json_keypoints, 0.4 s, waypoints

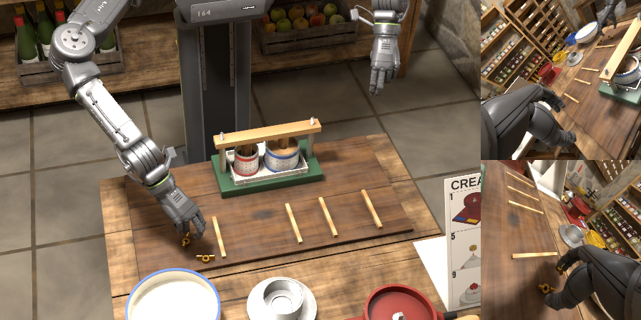R 624 -205 75, -1 0 -100, 75 66 -1, 50, tips 12 8 104, 20 70 105, 6 70 105, -8 34 55, -18 33 50. L 424 294 238, 0 0 -100, -94 33 0, 44, tips 12 -11 105, 20 -68 106, 5 -68 105, -8 -34 55, -18 -33 49. Base. Camera 1569 -291 1258, -68 15 -72, 22 98 0
{"right": {"points": [624.8, -204.3, 195.4, 597.3, -227.6, 75.7, 649.9, -181.4, 75.1], "thumb": [12.4, 7.7, 104.3], "index": [20.1, 70.5, 105.2], "middle": [5.7, 70.3, 105.2], "ring": [-8.0, 33.8, 55.1], "little": [-18.2, 33.1, 49.7]}, "left": {"points": [424.4, 293.6, 357.6, 393.8, 304.4, 237.8, 454.0, 283.3, 237.5], "thumb": [12.3, -11.2, 104.7], "index": [19.5, -67.7, 105.6], "middle": [5.5, -67.5, 105.4], "ring": [-8.2, -33.7, 55.5], "little": [-18.2, -33.4, 49.4]}, "base": [0.0, 0.0, 0.000]}

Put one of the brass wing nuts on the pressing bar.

{"right": {"points": [626.8, -210.7, 182.1, 600.5, -234.9, 62.3, 652.0, -187.8, 61.8], "thumb": [12.5, 7.5, 104.3], "index": [20.0, 70.2, 105.1], "middle": [5.7, 70.4, 105.1], "little": [-17.8, 33.2, 49.2]}, "left": {"points": [424.4, 294.0, 357.6, 393.8, 304.8, 237.7, 454.2, 283.6, 237.4], "thumb": [12.4, -10.6, 104.7], "index": [19.7, -68.5, 105.2], "ring": [-8.2, -33.8, 55.6], "little": [-17.6, -33.4, 48.3]}, "base": [-0.1, 0.1, 0.000]}
